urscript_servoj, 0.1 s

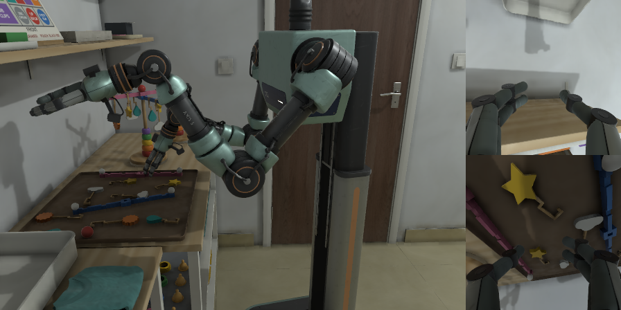R joints 2 8 115 1 -91 -67, 513 -289 895, 44 -10 -89, 35 93 7, 59, tips 0 -39 146, 12 37 147, -12 38 146. L joints 36 1 114 -1 -78 -90, 695 254 1250, 95 4 -30, -3 100 2, 50, tips 0 34 146, 12 -33 147, -12 -33 147. Torso joints 756. Base. Camera 469 1037 1390, -19 -93 -33, -98 21 -2
servoj([0.0359, 0.1385, 2.0079, 0.0261, -1.5860, -1.1611]) # right
rq_move(135) # right
set_thumb([0.000, -0.039, 0.146]) # right
set_index([0.012, 0.037, 0.147]) # right
set_middle([-0.012, 0.038, 0.146]) # right
servoj([0.6350, 0.0250, 1.9866, -0.0180, -1.3567, -1.5664]) # left
rq_move(154) # left
set_thumb([0.000, 0.034, 0.146]) # left
set_index([0.012, -0.033, 0.147]) # left
set_middle([-0.012, -0.033, 0.147]) # left
set_torso([0.756])
set_base([0.000, 0.000, 0.0000])

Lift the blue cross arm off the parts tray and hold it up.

servoj([0.0352, 0.1462, 2.0055, 0.0354, -1.5820, -1.1574]) # right
rq_move(133) # right
set_index([0.012, 0.038, 0.147]) # right
servoj([0.6365, 0.0148, 1.9841, -0.0287, -1.3561, -1.5713]) # left
set_thumb([0.000, 0.035, 0.146]) # left
set_index([0.012, -0.034, 0.147]) # left
set_base([0.004, 0.012, 0.0506])
